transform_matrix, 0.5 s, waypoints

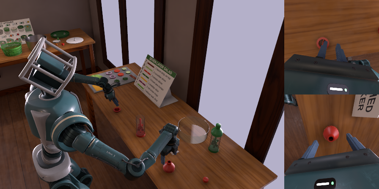R 513 -345 886, 0 0 -100, 98 19 0, 92. L 510 279 897, 37 -15 -92, -39 -92 0, 28. Base. Camera -122 -1078 1961, 44 70 -55, 84 -54 -2
right matrix: -0.191 0.982 0.000 0.513 0.982 0.191 0.004 -0.345 0.004 0.001 -1.000 0.886; gripper: 0.092
left matrix: 0.844 -0.390 0.369 0.510 -0.360 -0.921 -0.151 0.279 0.399 -0.005 -0.917 0.897; gripper: 0.028
base: 0.000 0.000 0.000

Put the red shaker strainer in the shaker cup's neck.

right matrix: -0.184 0.983 0.006 0.513 0.983 0.184 0.010 -0.345 0.009 0.008 -1.000 0.886
left matrix: 0.837 -0.374 0.400 0.508 -0.339 -0.928 -0.156 0.319 0.430 -0.005 -0.903 0.868
